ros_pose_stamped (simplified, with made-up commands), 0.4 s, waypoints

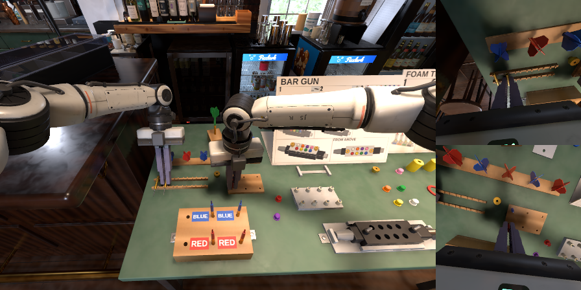R 462 -36 889, 0 0 -100, 15 -99 0, 6. L 482 173 879, -49 -2 -87, 5 -100 0, 7. Base. Camera 153 2 1351, 72 1 -69, 2 -100 0
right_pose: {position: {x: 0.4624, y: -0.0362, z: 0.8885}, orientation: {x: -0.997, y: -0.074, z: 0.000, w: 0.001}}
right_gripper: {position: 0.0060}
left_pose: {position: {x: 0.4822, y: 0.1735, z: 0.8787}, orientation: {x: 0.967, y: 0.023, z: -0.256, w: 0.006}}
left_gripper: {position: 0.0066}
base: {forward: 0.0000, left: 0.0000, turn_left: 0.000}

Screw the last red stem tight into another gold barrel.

right_pose: {position: {x: 0.4641, y: -0.0415, z: 0.9795}, orientation: {x: -0.991, y: -0.132, z: 0.003, w: -0.003}}
right_gripper: {position: 0.0004}
left_pose: {position: {x: 0.4868, y: 0.1293, z: 0.9294}, orientation: {x: 0.996, y: -0.019, z: -0.086, w: -0.001}}
left_gripper: {position: 0.0000}
